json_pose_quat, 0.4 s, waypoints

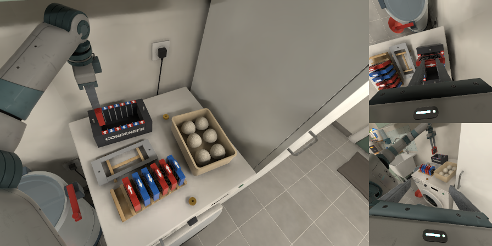R 363 -314 341, 23 87 -43, 85 -40 -34, 128. L 688 482 207, 5 3 -100, 91 40 5, 35. Base. Camera 241 261 701, 59 -14 -79, -4 -99 14
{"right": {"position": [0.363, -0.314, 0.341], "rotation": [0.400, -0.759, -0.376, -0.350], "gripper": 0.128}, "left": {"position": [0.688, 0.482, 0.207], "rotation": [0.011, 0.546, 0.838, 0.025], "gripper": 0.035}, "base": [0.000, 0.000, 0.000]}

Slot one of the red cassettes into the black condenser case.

{"right": {"position": [0.363, -0.313, 0.341], "rotation": [0.400, -0.759, -0.377, -0.350]}, "left": {"position": [0.692, 0.483, 0.150], "rotation": [0.011, 0.550, 0.835, 0.019], "gripper": 0.024}, "base": [0.000, 0.000, -0.001]}
